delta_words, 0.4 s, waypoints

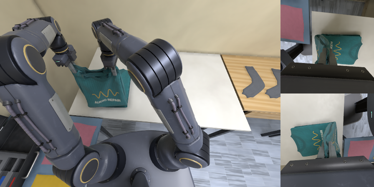R -137 461 414, 0 100 -5, -8 -5 -100, 8. L -361 462 430, -1 100 -5, 8 5 100, 7. Base. Camera 784, 0 86 52, 100 0 0

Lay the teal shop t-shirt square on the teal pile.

R right 6 down 54 away 79 tipnear 9 tipleft 1 close 3 L right 6 down 54 away 79 tipnear 9 close 2 B500500500
